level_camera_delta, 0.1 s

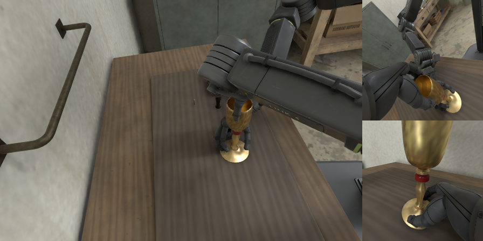R 94 548 383, 0 80 -60, -99 -10 -14, 47, tips 22 10 105, 20 64 105, 9 75 104, -8 35 49, -18 34 45. L 95 386 379, 0 100 0, -38 0 -92, 50, tips 12 -7 105, 20 -69 105, 5 -69 105, -8 -34 51, -18 -33 46. Camera 1316, -8 74 67, 99 10 0

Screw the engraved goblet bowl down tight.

R500511499501500499486t492507500i500502500m497493501r500501499l500499499 L499501501500500500486t500492500i500502500m500503500r499500498l501499498
